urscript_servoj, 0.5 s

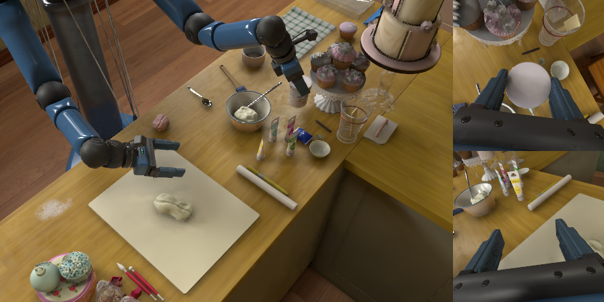R joints -6 47 60 60 -77 118, 737 49 1024, 25 88 -40, 95 -29 -5, 81. L joints 13 66 58 -25 -106 -133, 728 463 1117, 16 45 -88, 95 -33 0, 64. Torso joints 616. Camera 1437 -197 1995, -53 31 -79, 49 87 1
servoj([-0.1120, 0.8180, 1.0414, 1.0529, -1.3514, 2.0585]) # right
rq_move(35) # right
servoj([0.2342, 1.1493, 1.0193, -0.4320, -1.8527, -2.3251]) # left
rq_move(82) # left
set_torso([0.616])

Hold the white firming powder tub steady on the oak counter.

servoj([-0.0970, 0.7823, 1.0723, 1.1813, -1.3543, 1.9486]) # right
servoj([0.0806, 1.0396, 1.3199, -0.3556, -1.9521, -2.6044]) # left
rq_move(109) # left
